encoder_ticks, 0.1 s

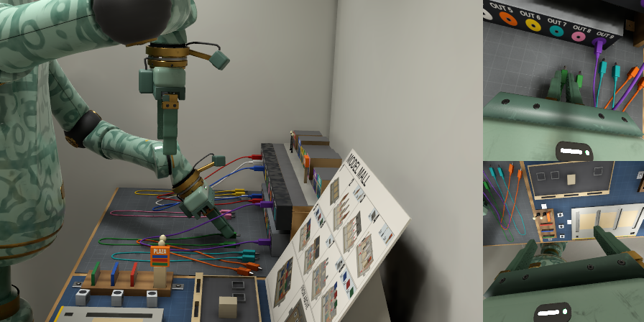R joints 114 49 -98 133 -108 104 -131, 325 -177 299, 0 0 -100, 0 -100 0, 110. L joints 30 35 -58 105 29 -75 74, 489 152 26, 64 -10 -76, -17 -99 -1, 11. Torso joints 415. Base. Camera 222 -1349 539, 19 96 -23, 98 -18 3
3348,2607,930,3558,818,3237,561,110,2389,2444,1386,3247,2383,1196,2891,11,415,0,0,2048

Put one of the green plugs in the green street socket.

3348,2607,930,3558,818,3237,561,110,2404,2457,1415,3316,2450,1110,2903,0,415,0,0,2048
